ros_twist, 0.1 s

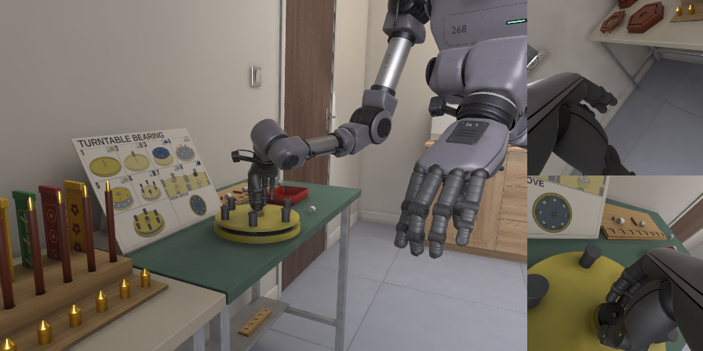R 426 -414 74, 1 0 -100, -48 -88 0, 28, tips 15 25 124, 22 67 126, 5 69 125, -12 66 122, -32 67 109. L 604 193 205, 0 0 -100, -100 0 0, 96, tips 15 12 123, 26 -105 124, 5 -106 125, -16 -106 122, -40 -102 103. Base. Camera 1047 419 360, -60 -78 -19, -79 61 1

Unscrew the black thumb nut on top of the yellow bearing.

right_twist: {linear: {x: -0.002, y: 0.001, z: -0.004}, angular: {x: -0.01, y: 0.02, z: 1.43}}
right_gripper: {position: 0.010}
right_thumb: {thumb_x: 0.001, thumb_y: 0.046, thumb_z: -0.012}
right_index: {index_x: -0.005, index_y: -0.023, index_z: -0.005}
right_middle: {middle_x: 0.000, middle_y: -0.013, middle_z: -0.003}
right_ring: {ring_x: 0.000, ring_y: 0.000, ring_z: 0.000}
right_little: {little_x: 0.000, little_y: 0.000, little_z: 0.000}
left_twist: {linear: {x: 0.000, y: 0.000, z: 0.000}, angular: {x: 0.00, y: 0.00, z: 0.00}}
left_gripper: {position: 0.096}
left_thumb: {thumb_x: 0.000, thumb_y: 0.000, thumb_z: 0.000}
left_index: {index_x: 0.000, index_y: 0.000, index_z: 0.000}
left_middle: {middle_x: 0.000, middle_y: 0.000, middle_z: 0.000}
left_ring: {ring_x: 0.000, ring_y: 0.000, ring_z: 0.000}
left_little: {little_x: 0.000, little_y: 0.000, little_z: 0.000}
cmd_vel: {linear: {x: 0.000, y: 0.000}, angular: {z: 0.00}}
